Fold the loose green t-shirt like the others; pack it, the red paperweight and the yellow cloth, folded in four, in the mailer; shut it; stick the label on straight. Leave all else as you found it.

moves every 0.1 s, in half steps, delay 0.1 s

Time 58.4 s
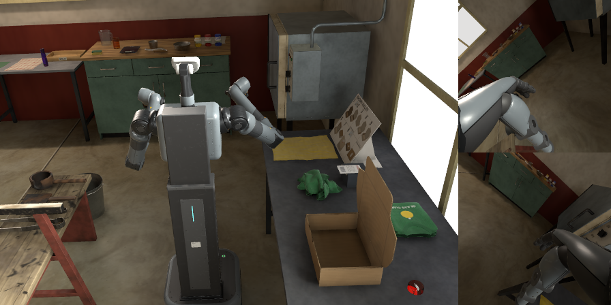C529 R503748832500600499500501600096t517487622i529606624m506607625r482607621e544752746 L382749807500600499501499400096t517513622i529394623m506393625r482393621e363772734

B500500495
B500500488
L500500500 B500500480
B500500472
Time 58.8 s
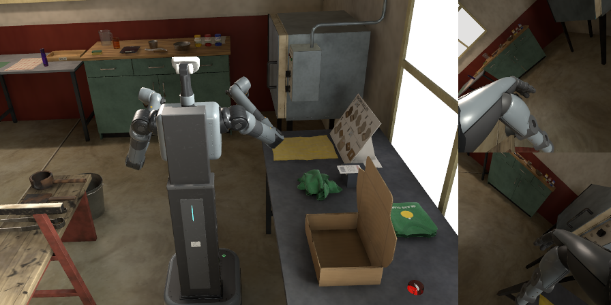C529 R505748830500600500502500600096t517487622i529606623m506607625r482607621e546752743 L385749808500600499498499400096t517513622i529394623m506393625r482393621e364772737

L502500501 B500500466
R503500499 B500500461
B500500455
R501500498 L502500501 B500500449
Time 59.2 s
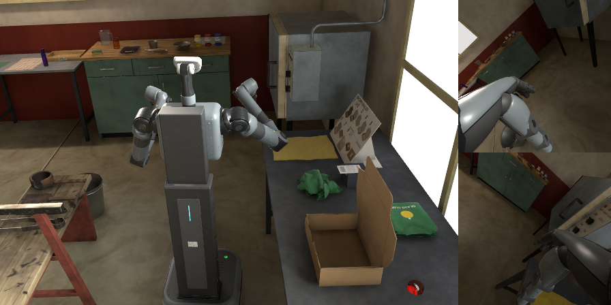C529 R520748823500600499512501599096t517487622i529606623m506607625r482607621e551752730 L397749813500600499488499401096t517513622i529394623m506393625r482393621e370772745

B500500443
R503500499 B500500439
B500500434
B500500429
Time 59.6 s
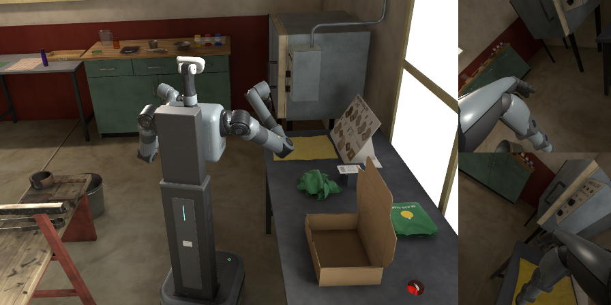C529 R538748810500600499527501596096t517487622i529606623m506607625r482607621e555752716 L416749819500600499474499404096t517513622i529394623m506393625r482393621e377772754

B500500425
R501500498 B500500421
B500499419
L501500498 B500499417
